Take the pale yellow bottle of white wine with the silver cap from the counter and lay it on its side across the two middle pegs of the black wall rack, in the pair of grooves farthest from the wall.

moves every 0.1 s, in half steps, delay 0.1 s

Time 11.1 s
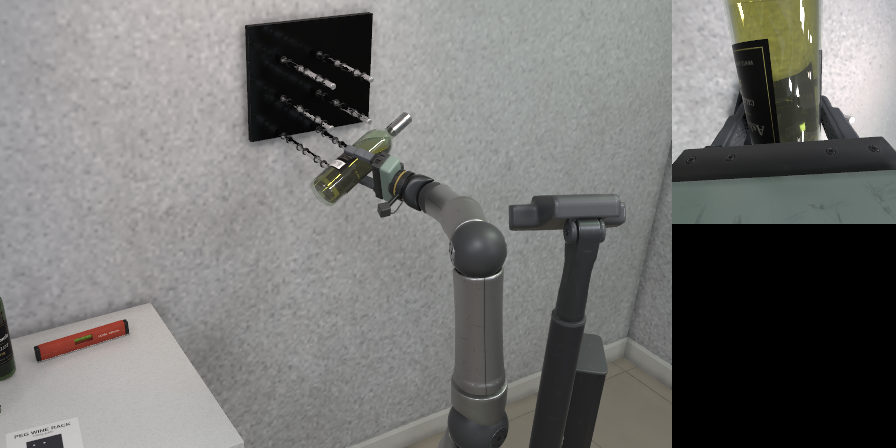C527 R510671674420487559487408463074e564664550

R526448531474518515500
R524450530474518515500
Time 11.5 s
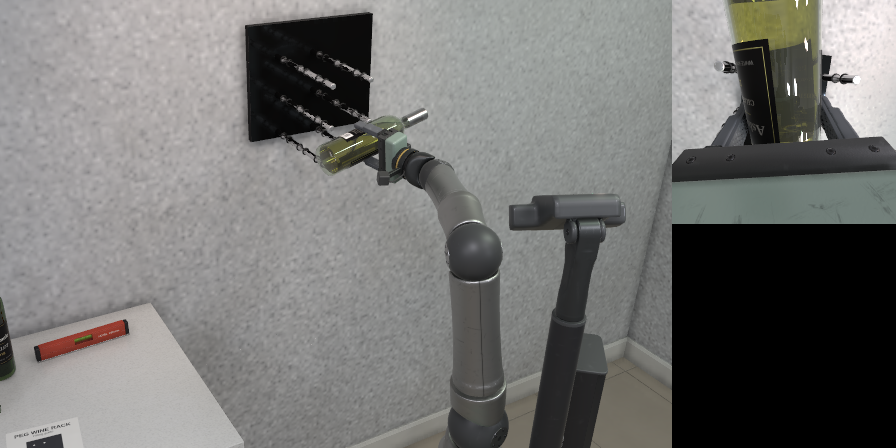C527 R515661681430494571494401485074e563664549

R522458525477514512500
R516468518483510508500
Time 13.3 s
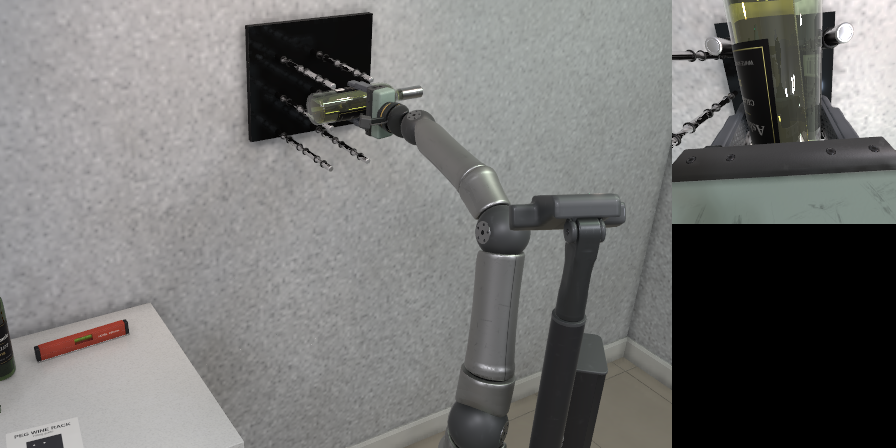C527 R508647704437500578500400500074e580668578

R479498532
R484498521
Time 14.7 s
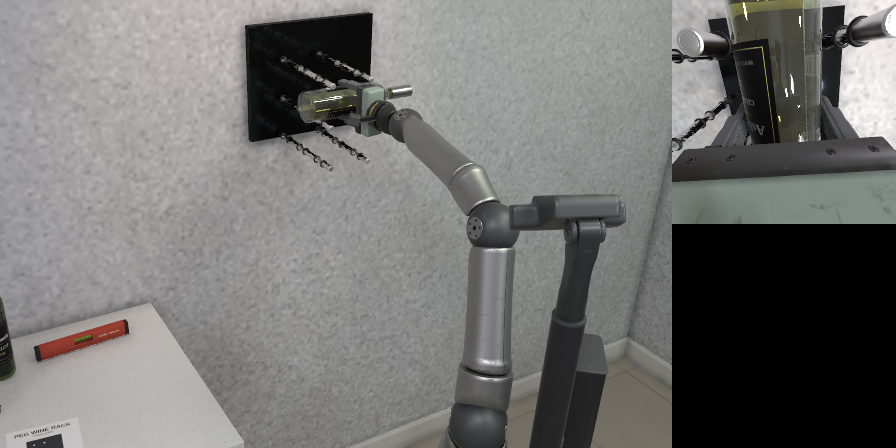C527 R504649711437500578500400500074e578671585

hold
hold
R500496500500500500536
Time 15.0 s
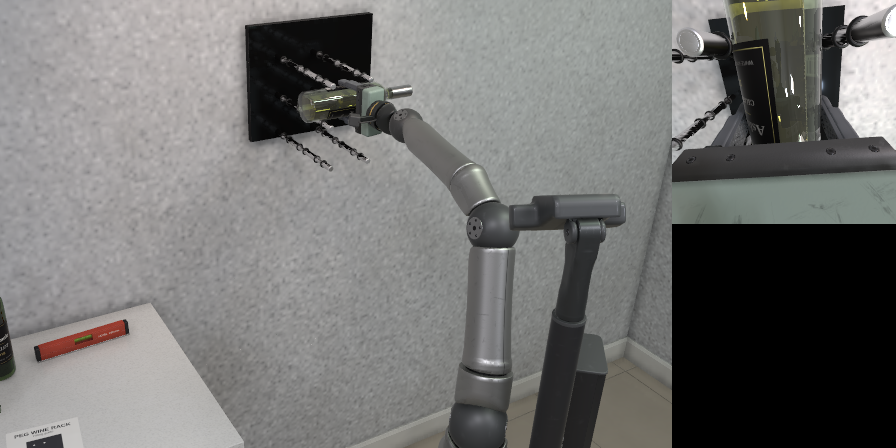C527 R504649711437500578500400500074e578671585

R500500500
hold
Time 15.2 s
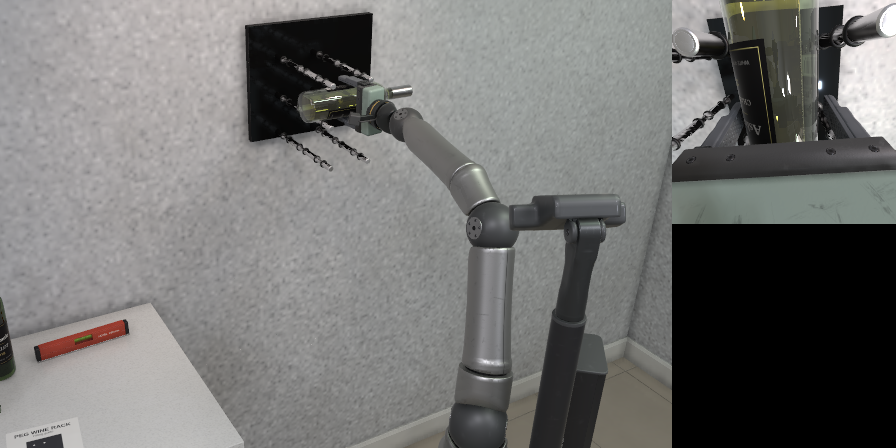C527 R504648711438500578500400500110e578671585

hold
R500502500
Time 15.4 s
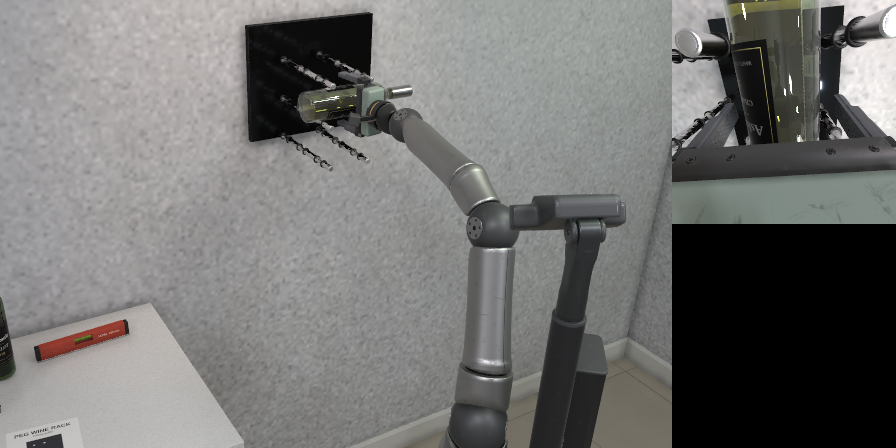C527 R504649711438500578500400500110e578671585

R504502491
R511504479501498498500
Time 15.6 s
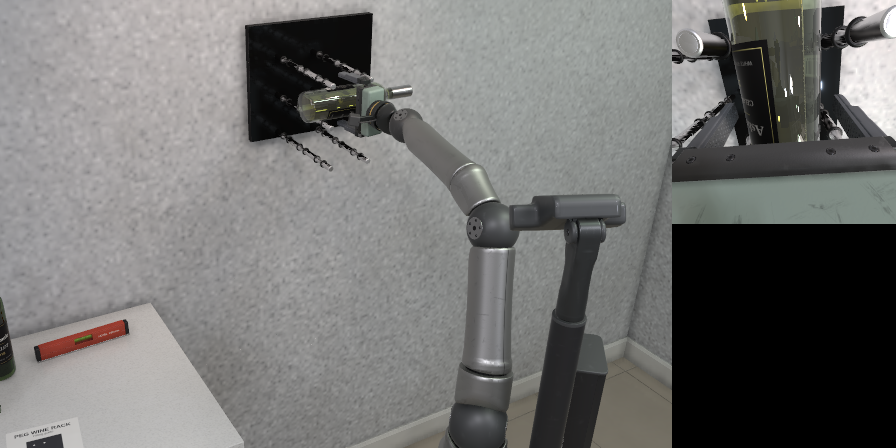C527 R504649710437500578500400500110e578671585

R523502462
R535502445500500500500
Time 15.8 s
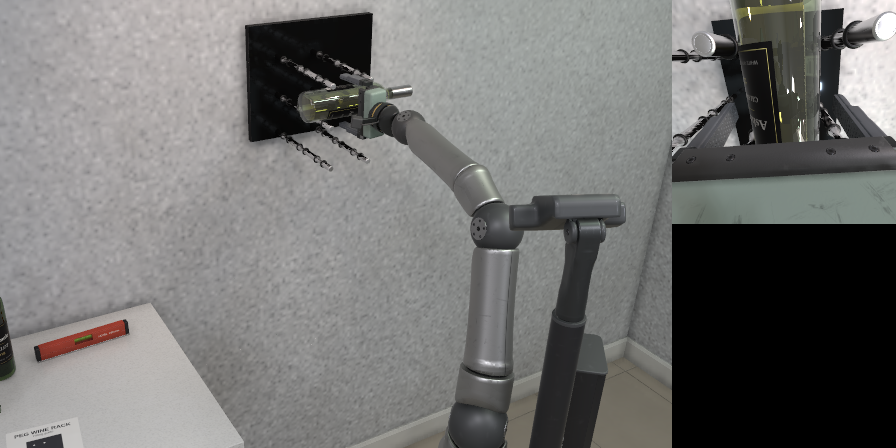C527 R507649706437500578499400499110e581669580

R540500428e496472404
R544502419e446472380
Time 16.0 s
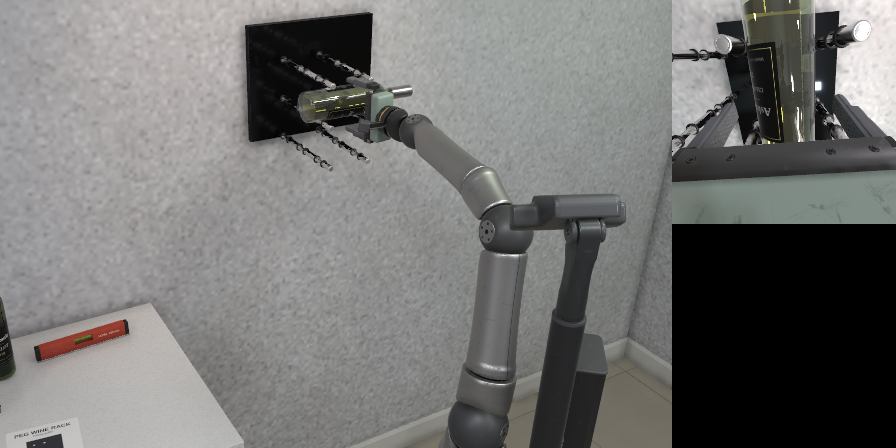C527 R511649699437500578500400499110e581666570

R541502426e413482385
R537500440
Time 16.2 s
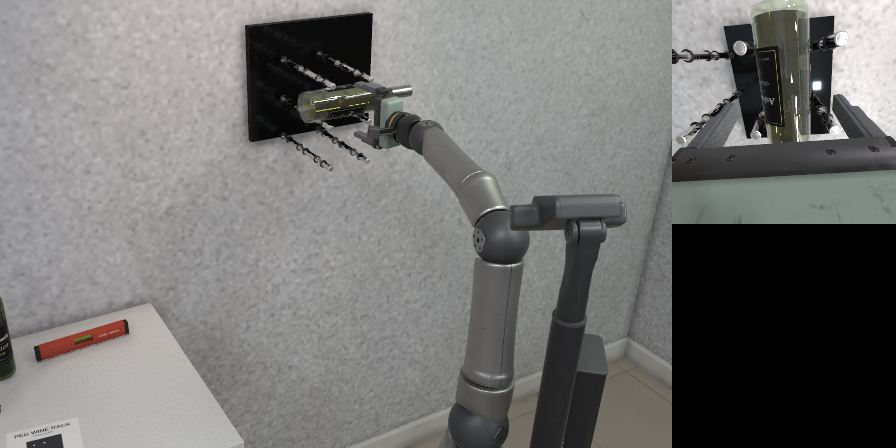C527 R516650690437500578499400499110e571664557

R530498456
R520498469
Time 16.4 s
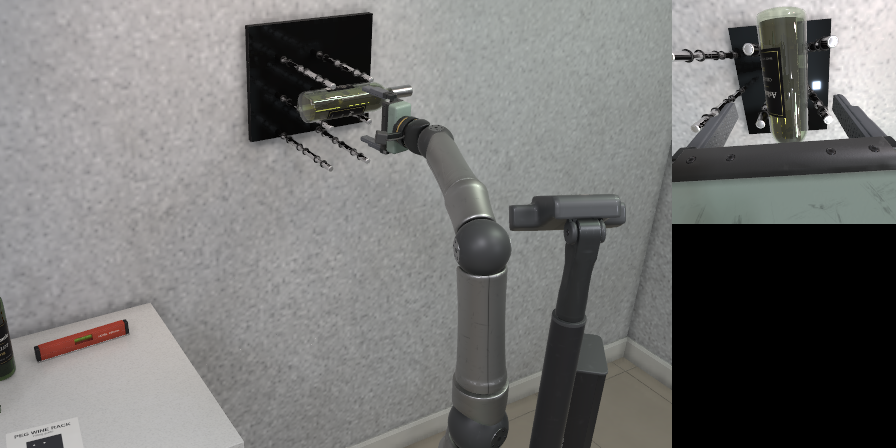C527 R519650685437500578499400499110e564664550

R512498483
hold
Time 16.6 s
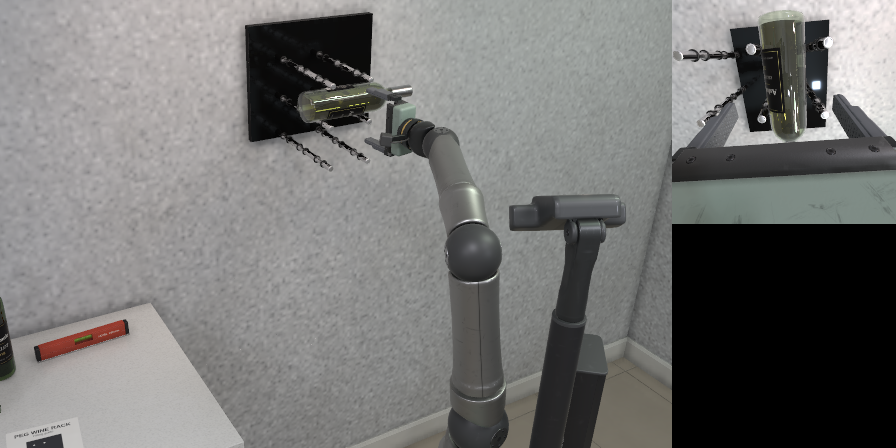C527 R520649683437500578499400499110e561664548

hold
hold
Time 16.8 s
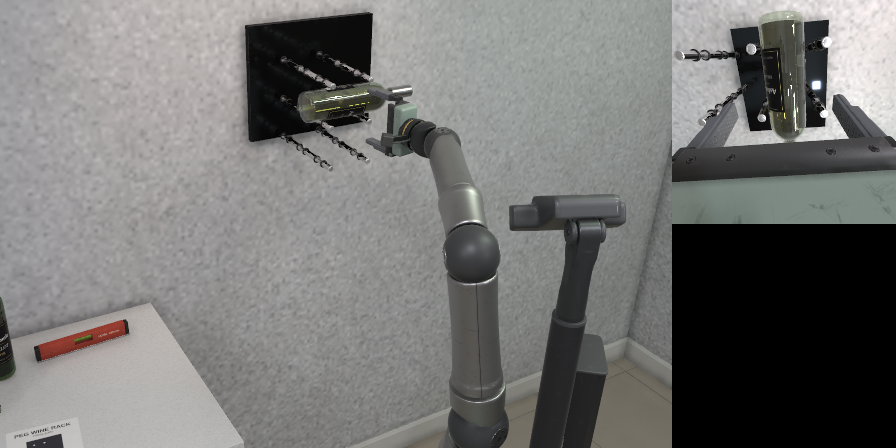C527 R521649683437500578499400499110e561664548

hold
hold
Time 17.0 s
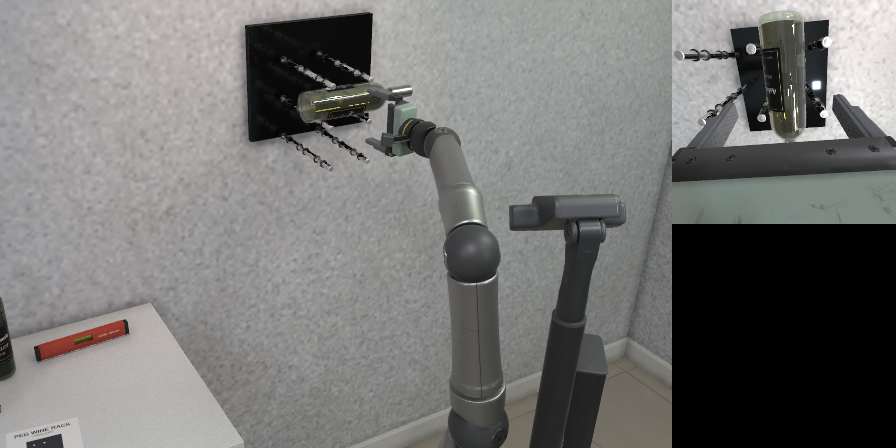C527 R521649683437500578499400499110e561664548

hold
hold
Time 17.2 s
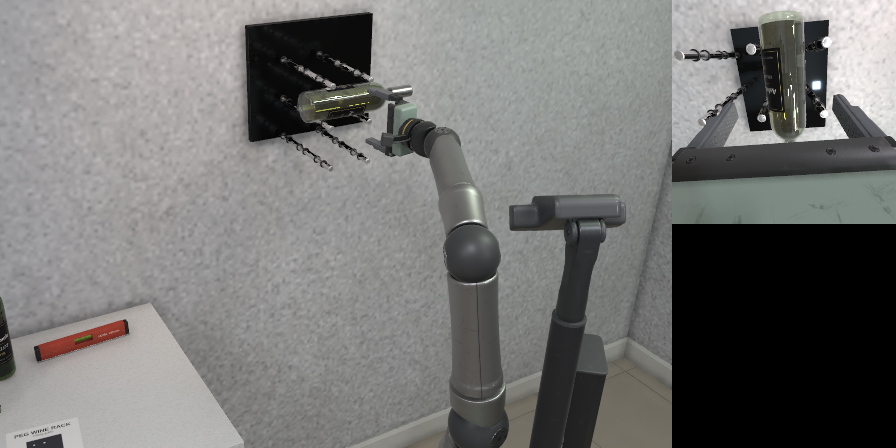C527 R521649683437500578499400499110e561664548

hold
hold
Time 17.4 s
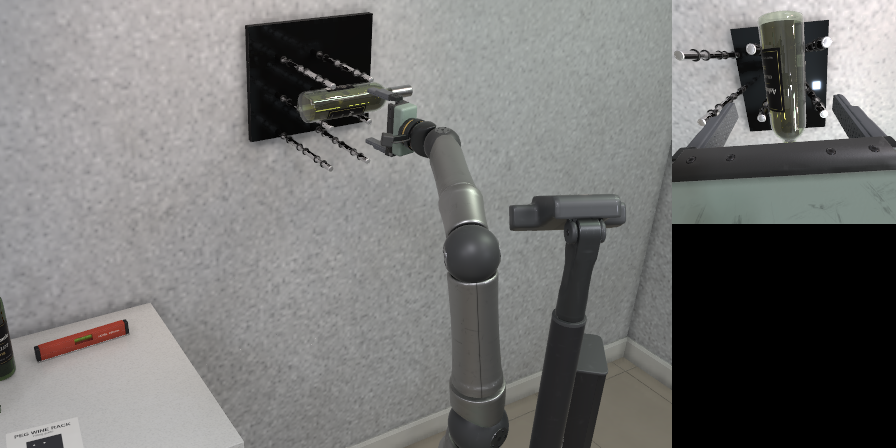C527 R521649683437500578499400499110e561664548

done
